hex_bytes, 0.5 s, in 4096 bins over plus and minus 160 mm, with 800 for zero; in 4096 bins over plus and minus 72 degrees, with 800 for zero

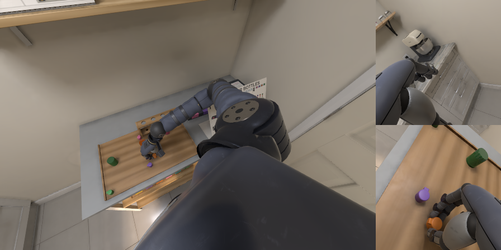R -191 679 265, 17 98 5, -93 18 -31, 15, tips 15 30 124, 24 60 125, 7 60 125, -10 41 58, -21 40 52. L -553 318 -188, -33 94 10, 90 34 -26, 96, tips 15 12 123, 21 -106 124, 4 -106 125, -13 -107 122, -28 -104 102. Base. Head -54 55. Camera 709, 0 82 57, 100 0 0

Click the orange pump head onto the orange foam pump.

67349359A7FF7FF80FFF78028147FF8007F17FA8008008007F681B7EB7F88137EA800800800800800800000800800800800800800800800800800800800800800800800800800800800
